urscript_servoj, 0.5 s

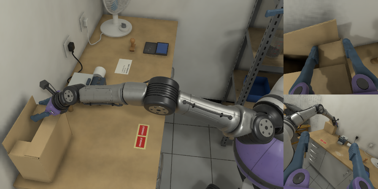R joints 59 37 0 140 -74 69 14, 282 -114 428, 18 98 -7, 98 -18 4, 100. L joints -53 135 -7 50 -53 18 38, 616 789 179, 57 57 -59, 71 -70 0, 59. Torso joints 179. Camera -149 852 965, 56 -40 -72, -58 -81 1
servoj([1.0280, 0.6540, -0.0069, 2.4368, -1.2931, 1.1980, 0.2472]) # right
rq_move(0) # right
servoj([-0.9172, 2.3607, -0.1180, 0.8755, -0.9303, 0.3066, 0.6686]) # left
rq_move(104) # left
set_torso([0.179])

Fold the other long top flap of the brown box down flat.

servoj([-0.8791, 2.3825, -0.1787, 0.9358, -0.9435, 0.2777, 0.7192]) # left
rq_move(71) # left
